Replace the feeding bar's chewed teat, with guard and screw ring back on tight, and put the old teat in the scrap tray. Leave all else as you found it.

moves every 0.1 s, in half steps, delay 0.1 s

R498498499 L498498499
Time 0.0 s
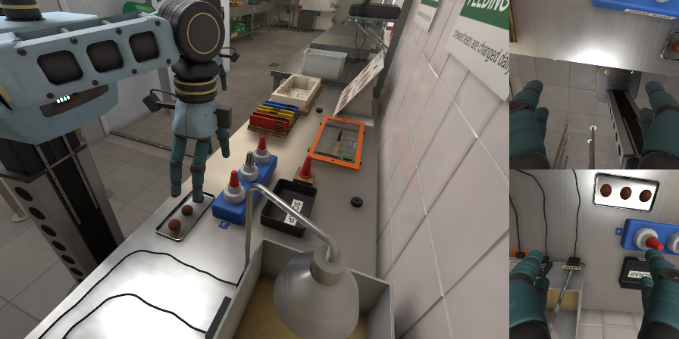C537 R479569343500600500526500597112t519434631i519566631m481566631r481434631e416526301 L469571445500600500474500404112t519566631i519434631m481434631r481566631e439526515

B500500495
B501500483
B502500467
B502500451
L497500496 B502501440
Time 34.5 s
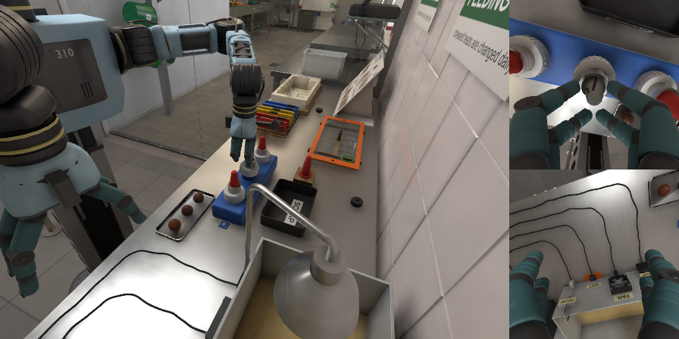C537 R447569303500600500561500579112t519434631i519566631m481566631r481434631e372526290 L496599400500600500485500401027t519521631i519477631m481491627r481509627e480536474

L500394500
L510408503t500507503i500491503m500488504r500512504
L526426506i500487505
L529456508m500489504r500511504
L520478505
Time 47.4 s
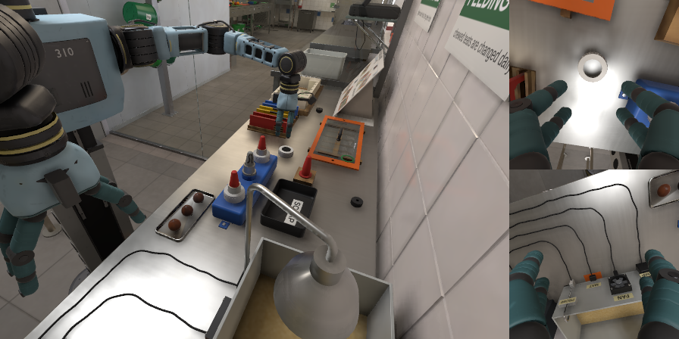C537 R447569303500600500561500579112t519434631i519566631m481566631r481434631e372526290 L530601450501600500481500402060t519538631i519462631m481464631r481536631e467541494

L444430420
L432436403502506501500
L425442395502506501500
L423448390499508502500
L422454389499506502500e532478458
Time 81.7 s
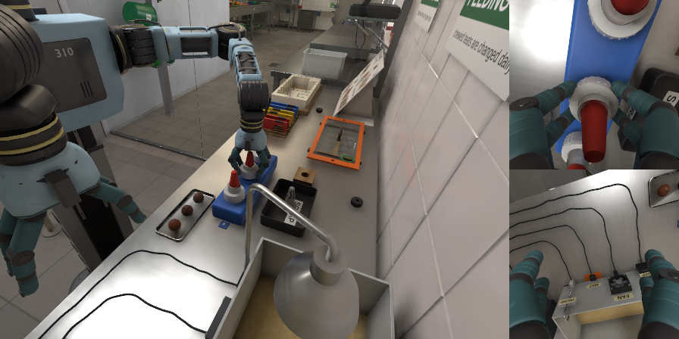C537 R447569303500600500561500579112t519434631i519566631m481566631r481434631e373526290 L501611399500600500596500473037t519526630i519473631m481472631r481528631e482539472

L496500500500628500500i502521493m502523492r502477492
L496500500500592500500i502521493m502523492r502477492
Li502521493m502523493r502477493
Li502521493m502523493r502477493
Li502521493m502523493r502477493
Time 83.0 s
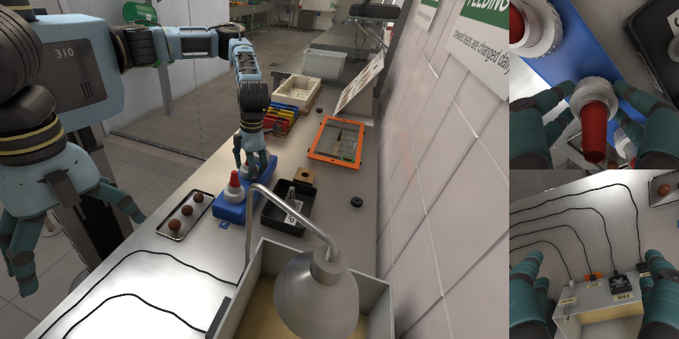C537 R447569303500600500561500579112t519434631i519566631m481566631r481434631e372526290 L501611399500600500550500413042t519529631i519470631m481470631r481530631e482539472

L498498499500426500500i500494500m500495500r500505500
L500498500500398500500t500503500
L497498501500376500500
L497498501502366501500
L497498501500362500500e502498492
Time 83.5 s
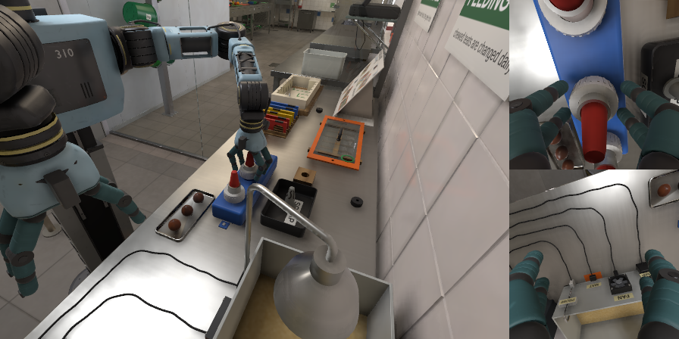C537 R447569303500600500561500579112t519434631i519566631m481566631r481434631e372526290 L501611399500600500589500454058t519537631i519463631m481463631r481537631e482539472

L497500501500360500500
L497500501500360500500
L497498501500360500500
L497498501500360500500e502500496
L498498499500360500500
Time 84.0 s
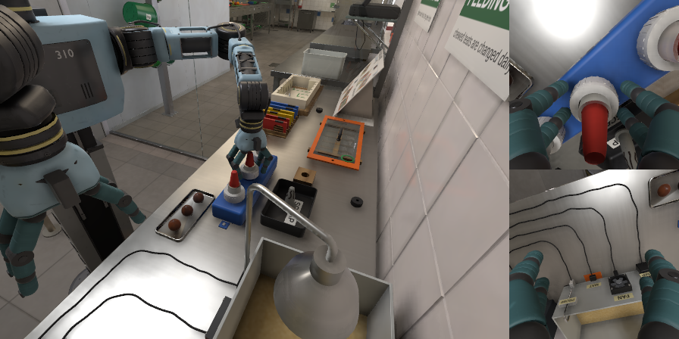C537 R447569303500600500561500579112t519434631i519566631m481566631r481434631e372527290 L500611399500600500586500552058t519537631i519463631m481463631r481537631e482539472

L498500499500360500500
L497500501500362500500
L497498501500362500500e500498496
L497498501500362500500
L497498501500360500500
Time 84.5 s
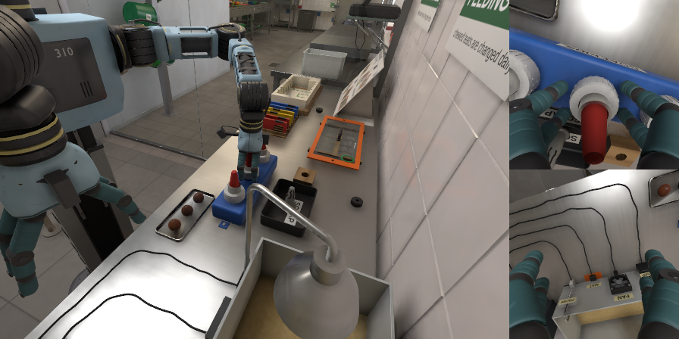C537 R447569303500600500561500579112t519434631i519566631m481566631r481434631e372526290 L500611399500600500500500600058t519537631i519463631m481463631r481537631e482539472

L498498499500360500500
Re504500502 L498498499500360500500e503498495
L497500501500360500500
L497498501501360498500
L497498501501360498500
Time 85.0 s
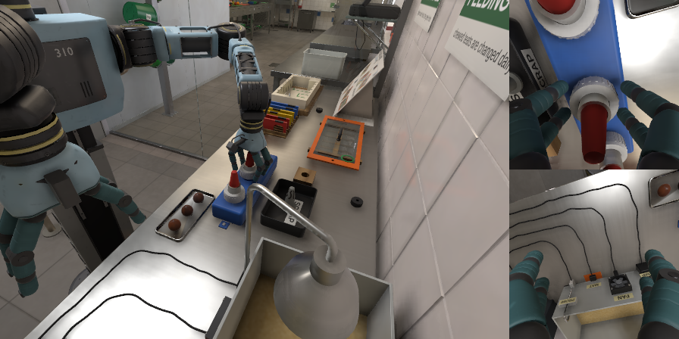C537 R447569303500600500561500579112t519434631i519566631m481566631r481434631e372526290 L500611399500600500415500552058t519537631i519463631m481463631r481537631e482539472

L497498501500360500500e500500496
L497498501500362500500
L497498501500386500500
L497498501500430500500
L497500501500468500500
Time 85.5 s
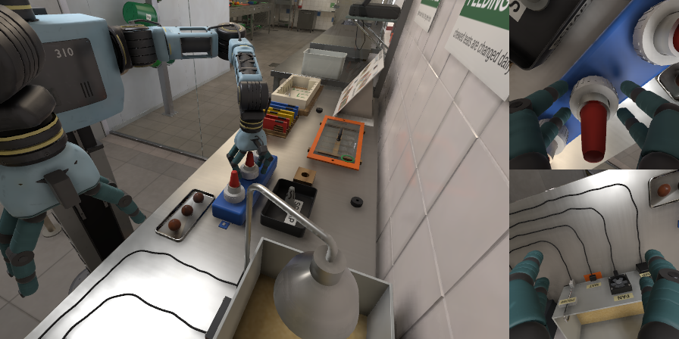C537 R447569303500600500561500579112t519434631i519566631m481566631r481434631e372526290 L500611399500600500410500457058t519537631i519463631m481463631r481537631e482539472

hold
hold
hold
L498498499t499495500i500505500m500505500r500495500
L498496499500502500500
L498496499500504500500t500495500i500505500m500505500r500495500
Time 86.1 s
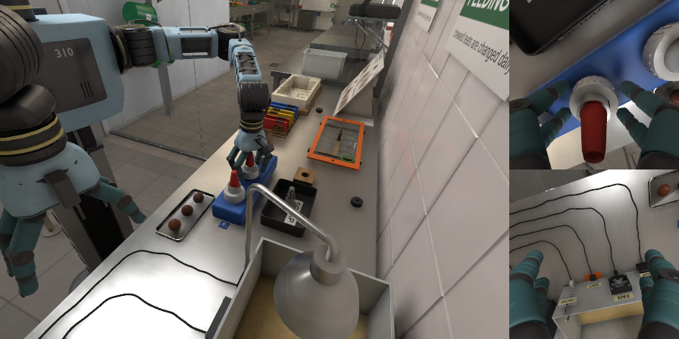C537 R447569303500600500561500579112t519434631i519566631m481566631r481434631e372526290 L500611399500600500417500444054t519535631i519465631m481465631r481535631e482540472

L497498501500508500500t500495500i500505500m500505500r500495500
L497498501500522500500t500495500i500505500m500505500r500495500
L497498501500540500500t500495500i500505500m500505500r500495500
L497498501500572500500t500496500i500505500m500505500r500495500e501496494
L497500501500600500500t500498500
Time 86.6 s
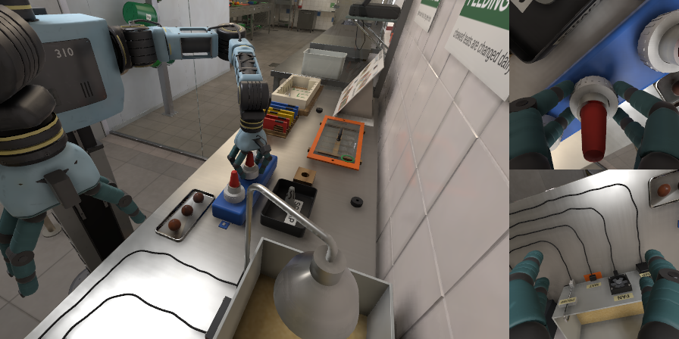C537 R447569303500600500561500579112t519434631i519566631m481566631r481434631e372526290 L500611399499600500409500458043t519529631i519470631m481470631r481530631e482540472

L497500501500620500500t500491498i500515497m500514497r500485497
L497500501500628500500t500485496i500524493m500524493r500476493
L499500502500632500500t500483495i500527491m500527491r500473491e501496494
L499500502498632499500
L497498501500632500500m500525491
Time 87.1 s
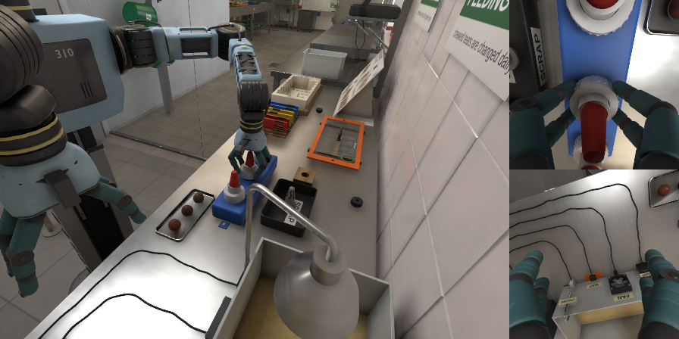C537 R447569303500600500561500579112t519434631i519566631m481566631r481434631e372526290 L500611399500600501410500544038t519527630i519473631m481473631r481527631e482539471

L497498501499630502500i500525491
L498498499499632502500r500475491
L497498501499632502500e501498498
L497498501500632500500
L497498501500632500500
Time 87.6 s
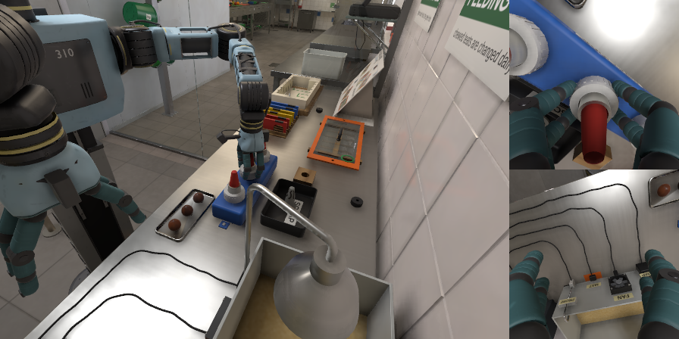C537 R447569303500600500561500579112t519434631i519566631m481566631r481434631e372526290 L500611399500600500485500599038t519527630i519473631m481473631r481527631e482539472

L497498501500632500500
L497498501500630500500e500496496
L497498501500630500500
L497498501500632500500
L497498501500632500500
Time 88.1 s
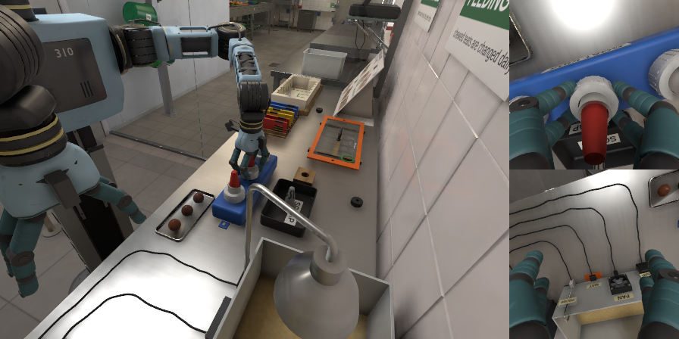C537 R447569303500600500561500579112t519434631i519566631m481566631r481434631e372526290 L500611399500600500572500569038t519527630i519473631m481473631r481527631e482539472

L497498501500632500500e501498494
L497498501500632500500
L497498501500632500500
L497498501500632500500
L497498501500630500500e502496492
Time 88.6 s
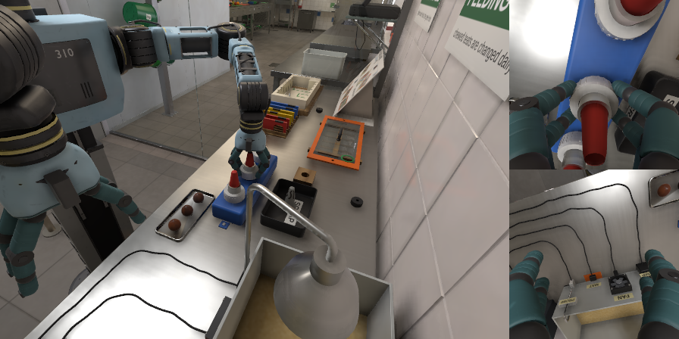C537 R447569303500600500561500579112t519434631i519566631m481566631r481434631e372526290 L500611399500600500598500479038t519527630i519473631m481473631r481527631e482539472

L497500501500630500500
L497498501500624500500
L497498501500590500500
hold
hold
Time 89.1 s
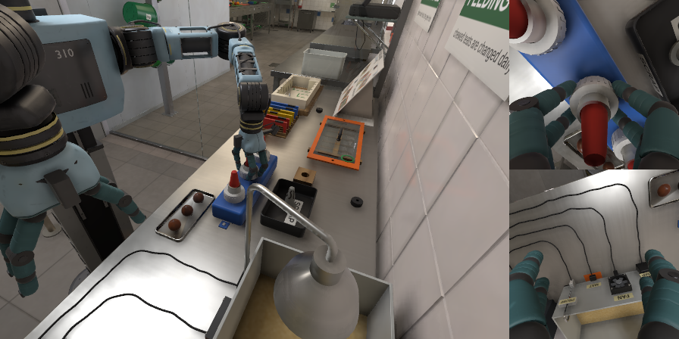C537 R447569303500600500561500579112t519434631i519566631m481566631r481434631e372526290 L500611399500600500550500413038t519527630i519473631m481473631r481527631e482539472

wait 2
Lt499489497i501519494m501519494r501481494
L497498501500498500500t500496500i500507499m500507499r500493499
L497498501500492500500t500501500i500499500m500499500r500501500
L497498501500482500500t500503500i500497500m500497500r500503500
L497500501500464500500t500505500i500495500m500495500r500505500
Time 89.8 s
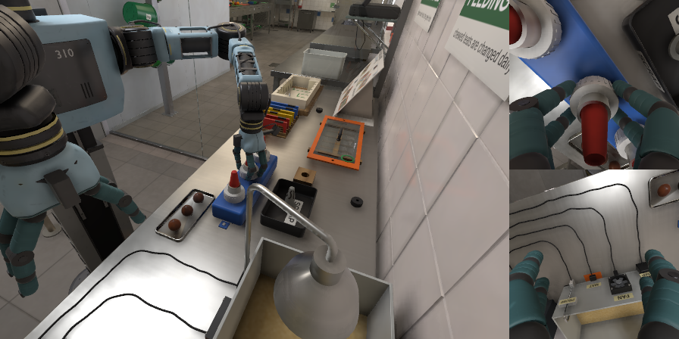C537 R447569303500600500561500579112t519434631i519566631m481566631r481434631e372526290 L500611399500600500548500412040t519528631i519472631m481472631r481529631e482539472

L497500501500442500500t500508500i500492500m500492500r500508500
L498498499500410500500t499507500e502498496
L498498499500384500500t499504500r500504500
L498498499502368501500i500498500m500498500
L497500501502362501500e501496494
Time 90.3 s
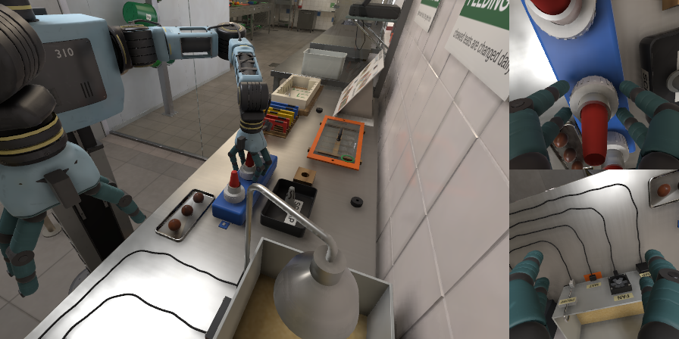C537 R447569303500600500561500579112t519434631i519566631m481566631r481434631e372526290 L501611399500600500584500445057t519537631i519464631m481464631r481536631e482539472

L497498501501360498500
L497498501501358498500
L497498501500358500500
L497498501500358500500
L497500501500360500500e501498494
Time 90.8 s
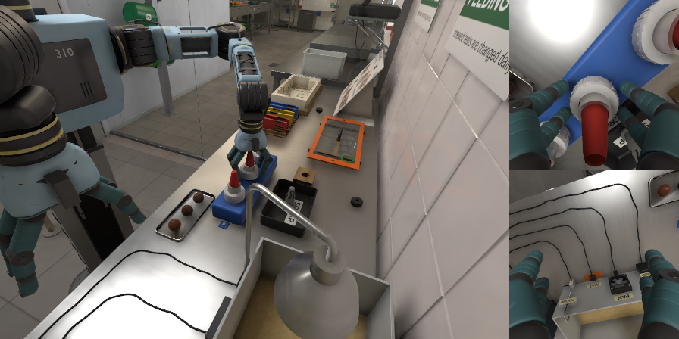C537 R447569303500600500561500579112t519434631i519566631m481566631r481434631e372526290 L500611399500600500590500543057t518537631i519463631m481463631r481536631e482539472

L497500501500360500500
L498498499500360500500
L498498499500358500500
L497498501500358500500e502498492
L497500501500358500500
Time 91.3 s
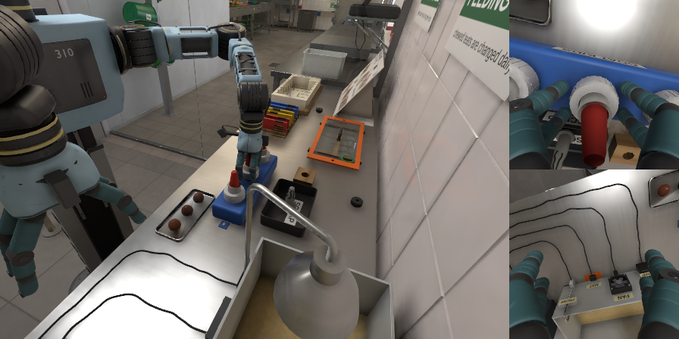C537 R447569303500600500561500579112t519434631i519566631m481566631r481434631e372526290 L500611399500600500509500600057t518537631i519463631m481463631r481536631e482539472

L497498501500360500500
L497498501500360500500
L497498501500360500500
L497498501501358498500e501500494
L498498499501358498500
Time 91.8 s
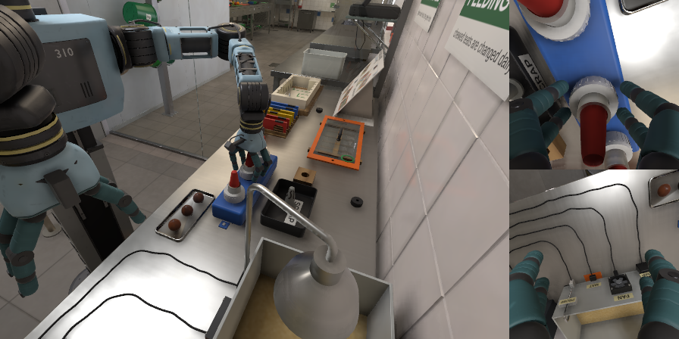C537 R447569303500600500561500579112t519434631i519566631m481566631r481434631e372526290 L500611399500600500419499558057t518537631i519463631m481463631r481536631e482540472

L498498499501360498500
L497500501500360500500e501498494
L497498501500366500500
L497498501500404500500
hold
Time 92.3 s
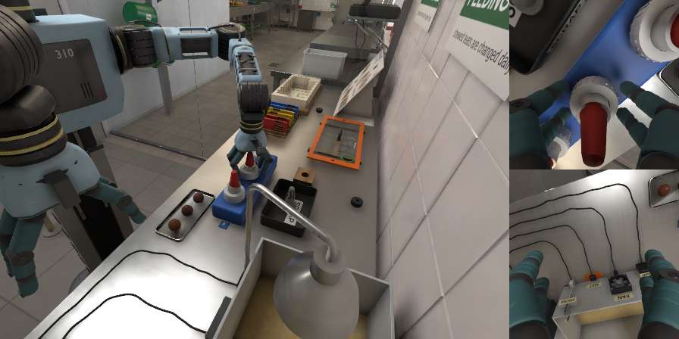C537 R447569303500600500561500579112t519434631i519566631m481566631r481434631e372526290 L500611399500600501408500461057t518537631i519463631m481463631r481536631e482539471

hold
hold
hold
Lt500495501i500505500m500505500r500495500
hold
L497498501500504500500t500495500i500505500m500505500r500495500
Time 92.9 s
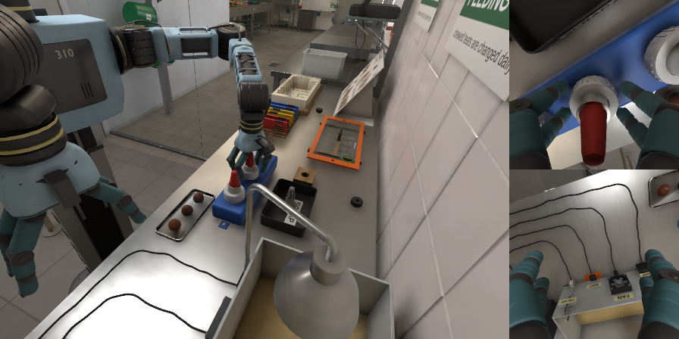C537 R447569303500600500561500579112t519434631i519566631m481566631r481434631e372526290 L500611399500600500419500441056t518536631i519464631m481464631r481536631e482539471

L497498501500508500500t500495500i500505500m500505500r500495500
L497498501500520500500t500495500i500505500m500505500r500495500
L498500499500538500500t500495500i500505500m500505500r500495500
L498500499500572500500t500501500i500505500m500505500r500495500
L497500501498602499500t500497499i500505499m500505499r500495499
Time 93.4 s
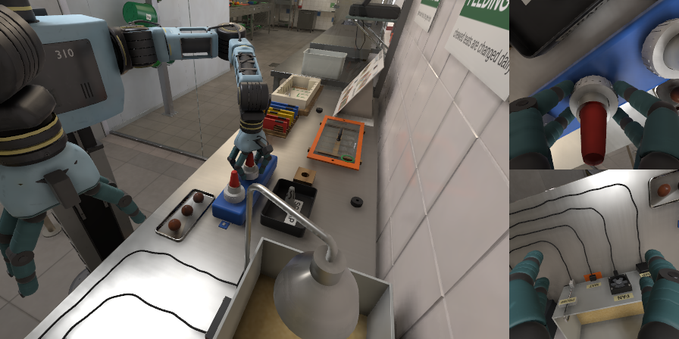C537 R447569303500600500561500579112t519434631i519566631m481566631r481434631e372526290 L500611399499600501413500450043t519529631i519470631m481470631r481529631e482539471

L497500501498622499500t500490497i500515496m500515496r500485496e500496496
L497500501500630500500t500482495i500524492m500524492r500476492
L498498499500632500500t500481495i500527491m500527491r500473491
L498498499500632500500
L498498499500632500500
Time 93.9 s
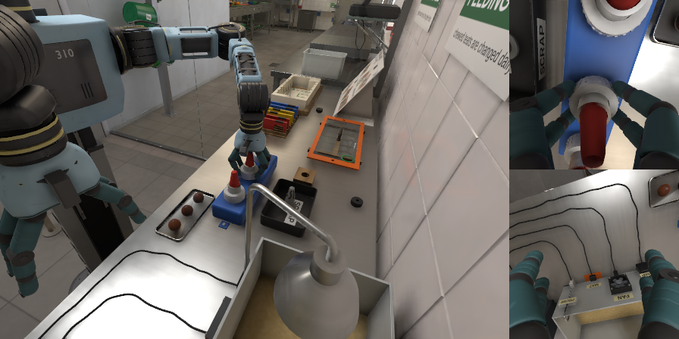C537 R447569303500600500561500579112t519434631i519566631m481566631r481434631e372526290 L500611399500600501405500531039t519527630i519472631m481473631r481527631e482539471

L498498499500632500500t499484495e501498498
L498498499500634500500
L498498499500634500500
L496498500500632500500e501496494
L496498500500632500500
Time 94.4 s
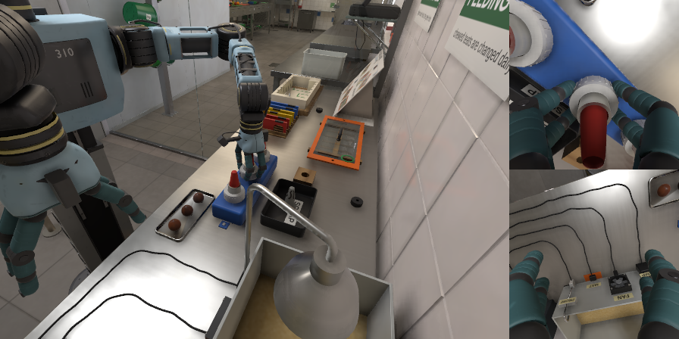C537 R447569303500600500561500579112t519434631i519566631m481566631r481434631e372526290 L501612399500600500473500596038t519527630i519472631m481473631r481527631e482539472

L496498500500632500500
L496498500500632500500
L496498500500632500500
L496498500500634500500e502498492
L496498500500634500500
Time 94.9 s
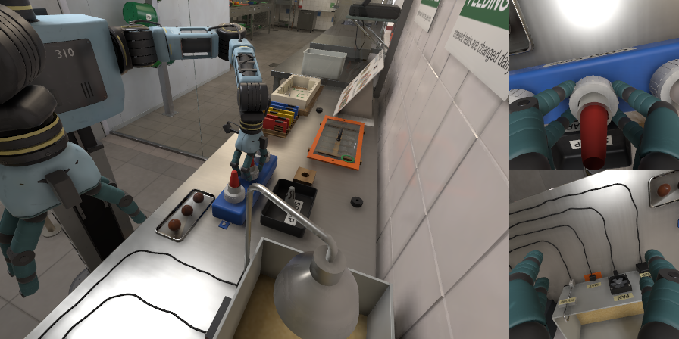C537 R447569303500600500561500579112t519434631i519566631m481566631r481434631e372526290 L501612399500600500564500577038t519527630i519472631m481473631r481527631e482539472

L496498500500634500500
L497498501500632500500
L497498501500632500500e502498492
L497498501500632500500
L497498501500632500500
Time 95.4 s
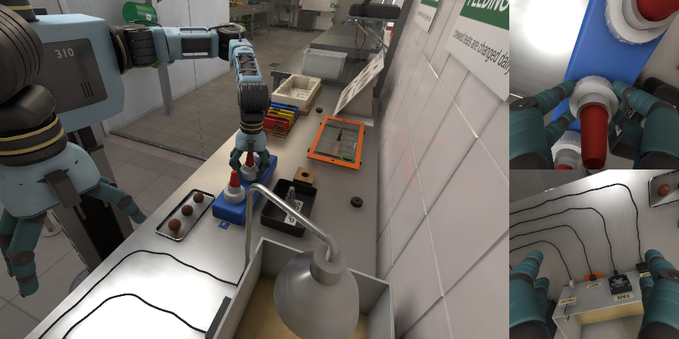C537 R447569303500600500561500579112t519434631i519566631m481566631r481434631e372526290 L501612399500600500600500490038t519527630i519472631m481473631r481527631e482539472

L497498501500632500500
L497498501500626500500e502496492
L497498501500590500500
hold
hold
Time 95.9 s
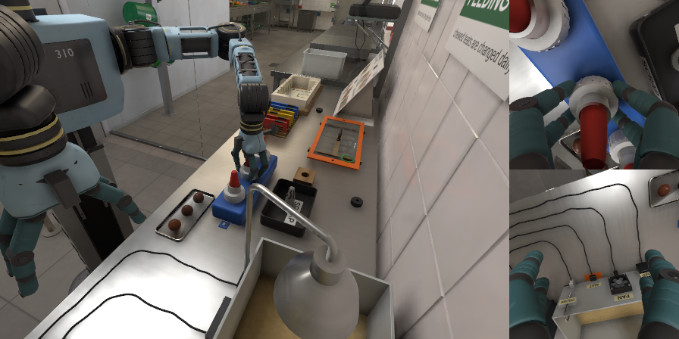C537 R447569303500600500561500579112t519434631i519566631m481566631r481434631e372526290 L500612399500600500553500415038t519527630i519472631m481473631r481527631e482539471

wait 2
Lt499488497i501520494m501520494r501481494
L497498501500498500500t500496500i500507499m500507499r500493499
L497498501500492500500t500501500i500499500m500499500r500501500
L497498501500482500500t500503500i500497500m500497500r500503500
L497498501501464498500t500505500i500495500m500495500r500505500
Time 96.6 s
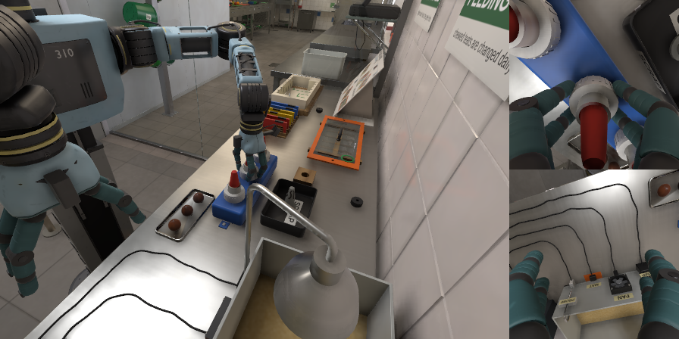C537 R447569303500600500561500579112t519434631i519566631m481566631r481434631e372526290 L500612399500600500549500413041t519528631i519471631m481471631r481528631e482539471

L497498501501442498500t500508500i500492500m500492500r500509500
L497498501500414500500
L497500501500390500500i500496500m500496500r500505500
L497498501500376500500e501500498
L497498501500370500500
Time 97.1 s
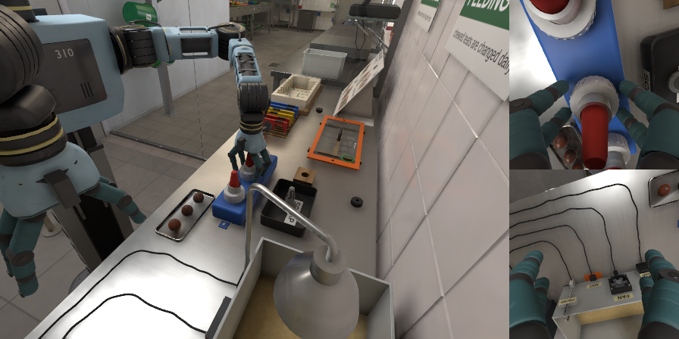C537 R447569303500600500561500579112t519434631i519566631m481566631r481434631e372526290 L500612399500600500583500444057t519536631i519463631m481464631r481536631e482539472

L498498499500370500500t499500500
L498500499500370500500e501498494
L498500499500368500500
L498498499501368498500
L497498501502368501500
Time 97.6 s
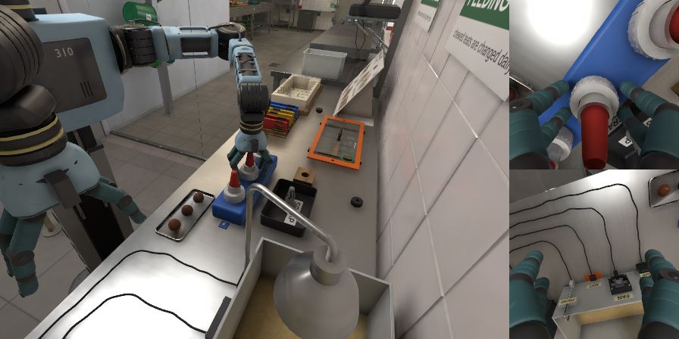C537 R447569303500600500561500579112t519434631i519566631m481566631r481434631e372526290 L500612399500600500593500536057t518537631i519463631m481464631r481537631e482539471

L497498501500368500500e500498496
L497498501500368500500
L497498501500368500500
L497500501500370500500
L499500502500370500500e500500496
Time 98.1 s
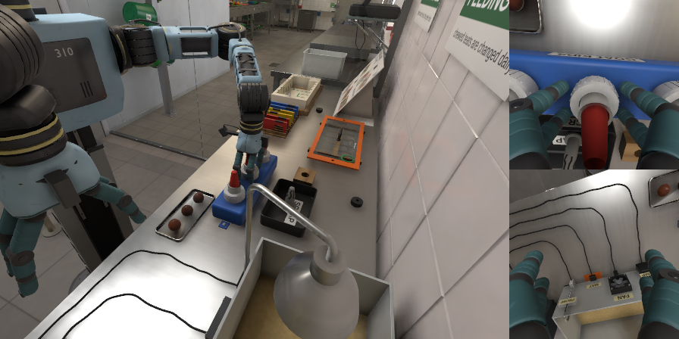C537 R447569303500600500561500579112t519434631i519566631m481566631r481434631e372526290 L500612399500600500523500597057t518537631i519463631m481464631r481537631e482539471

L500498500501368498500
L497498501500368500500
L497498501500368500500
Re504500502 L497498501500368500500e502498496
L497498501501368498500
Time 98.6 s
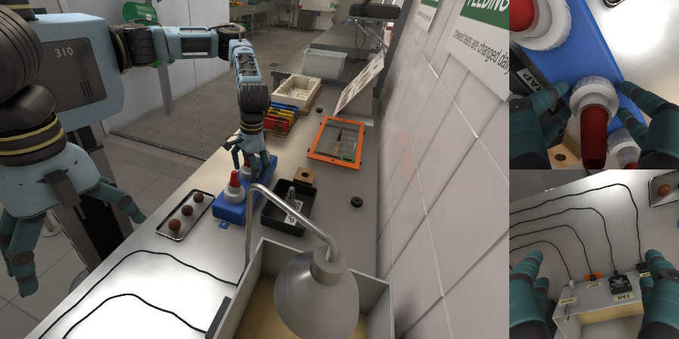C537 R447569303500600500561500579112t519434631i519566631m481566631r481434631e372526290 L501612399500600500433500574057t518537631i519463631m481464631r481537631e482540472

L497498501501368498500
L497498501500370500500
L497500501500370500500
Re502502501 L498498499500368500500e502498496
L497500501501376498500
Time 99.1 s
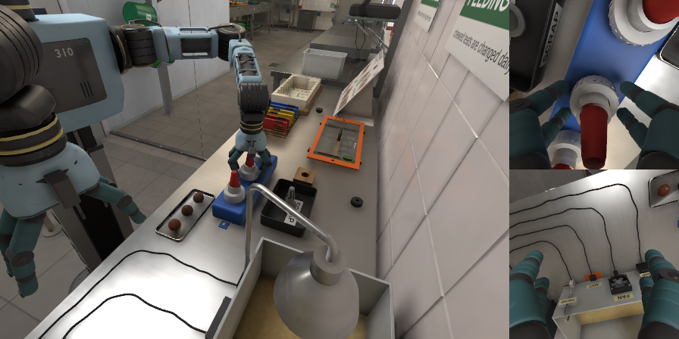C537 R447569303500600500561500579112t519434631i519566631m481566631r481434631e372526290 L500612399500600500401500487057t518537631i519463631m481464631r481537631e482540472

L498498499501412498500
L498498499500452500500
hold
hold
L497498501
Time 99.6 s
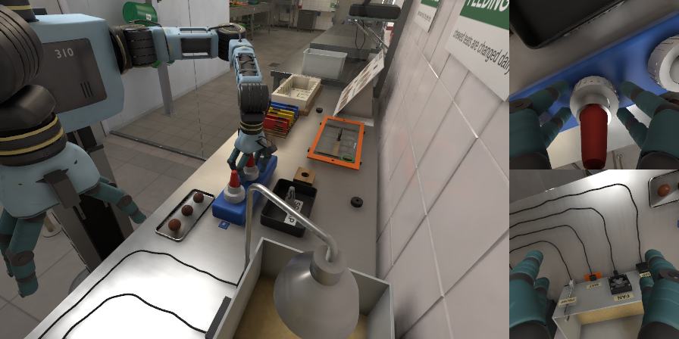C537 R447569303500600500561500579112t519434631i519566631m481566631r481434631e372526290 L501612399499600500425500434057t518537631i519463631m481464631r481537631e482540471

hold
Lt500495500i500505500m500505500r500495500
L497498501501502498500
L497498501501504498500t500495500i500505500m500505500r500495500
Lt500495500i500505500m500505500r500495500
L497498501500514500500t500495500i500505500m500505500r500495500
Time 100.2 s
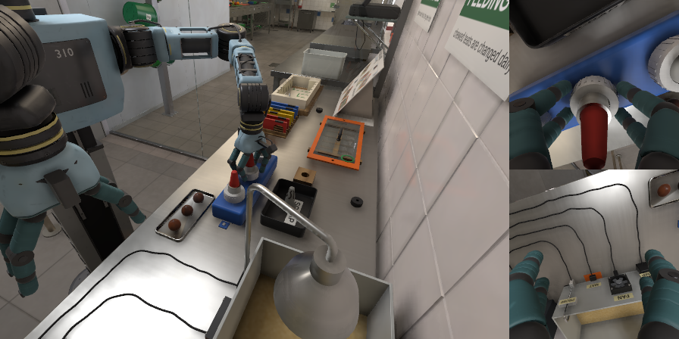C537 R447569303500600500561500579112t519434631i519566631m481566631r481434631e372526290 L501612399500600501424500435049t518532631i519467631m481468631r481533631e482540471

L497498501500528500500t500495500i500505500m500505500r500495500
L497500501500556500500t500501500i500505500m500505500r500495500
L497500501500590500500t500499500i500502500m500502500r500498500
L497500501499618502500t500491498i500514497m500514497r500486497e499496497
L497500501499632502500t500482495i500525491m500525491r500474491
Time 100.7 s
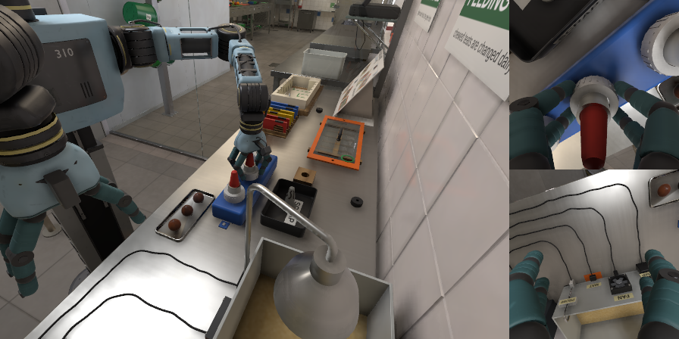C537 R447569303500600500561500579112t519434631i519566631m481566631r481434631e372526290 L501612399500600501409500459042t518530631i519471631m481472631r481529631e482540471

L497500501500636500500t500477492i500533486m500533486r500467486
L497500501498638499500t500479493m500532487r500468487
Re504500502 L497498501500638500500e502496496
L497498501499638502500
L497498501500638500500
